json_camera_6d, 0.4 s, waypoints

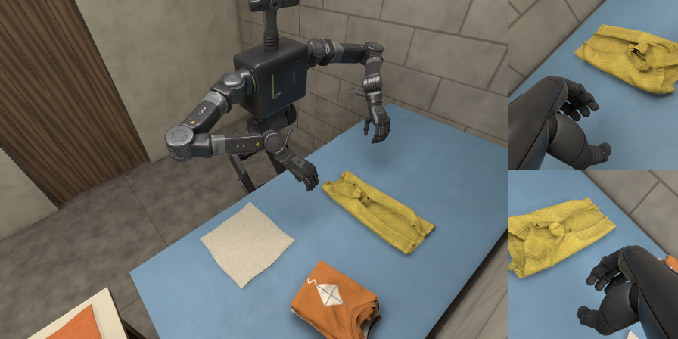R 196 43 1047, 20 64 74, 85 26 -45, 31, tips 15 24 124, 21 69 125, 4 70 125, -12 71 122, -28 73 109. L 504 -142 1199, -3 77 63, -26 -61 74, 47, tips 15 -16 124, 21 -78 125, 4 -78 125, -13 -78 121, -28 -80 109. Base. Camera 1712, -9 -72 -69
{"right": {"position": [0.196, 0.043, 1.047], "rotation": [0.481, -0.725, 0.494, 0.854, 0.260, -0.450], "gripper": 0.031, "thumb": [0.015, 0.024, 0.124], "index": [0.021, 0.069, 0.125], "middle": [0.004, 0.070, 0.125], "ring": [-0.012, 0.071, 0.122], "little": [-0.028, 0.073, 0.109]}, "left": {"position": [0.504, -0.142, 1.199], "rotation": [-0.964, 0.147, -0.221, -0.264, -0.615, 0.743], "gripper": 0.047, "thumb": [0.015, -0.016, 0.124], "index": [0.021, -0.078, 0.125], "middle": [0.004, -0.078, 0.125], "ring": [-0.013, -0.078, 0.121], "little": [-0.028, -0.080, 0.109]}, "base": [0.000, 0.000, 0.000]}

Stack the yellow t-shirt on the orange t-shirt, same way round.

{"right": {"position": [0.209, 0.038, 1.062], "rotation": [0.499, -0.718, 0.484, 0.843, 0.274, -0.462], "gripper": 0.045, "thumb": [0.015, 0.017, 0.124], "index": [0.021, 0.076, 0.125], "middle": [0.004, 0.077, 0.125], "ring": [-0.012, 0.077, 0.122], "little": [-0.028, 0.079, 0.109]}, "left": {"position": [0.488, -0.126, 1.195], "rotation": [-0.958, 0.160, -0.237, -0.285, -0.610, 0.740], "gripper": 0.042, "thumb": [0.015, -0.021, 0.124], "index": [0.021, -0.076, 0.125], "middle": [0.004, -0.077, 0.125], "ring": [-0.013, -0.078, 0.121], "little": [-0.028, -0.079, 0.109]}, "base": [0.000, 0.000, 0.000]}
